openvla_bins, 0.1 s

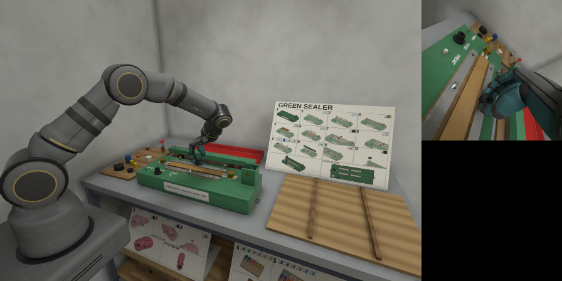R -49 79 818, 3 94 35, -75 -21 63, 17, tips 14 23 104, 21 52 105, 5 53 105. Base. Camera 437, -3 -94 -34

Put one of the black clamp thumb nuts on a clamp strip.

128 128 128 128 137 131 8 128 128 128 128 128 128 128 128 128 128 128 128
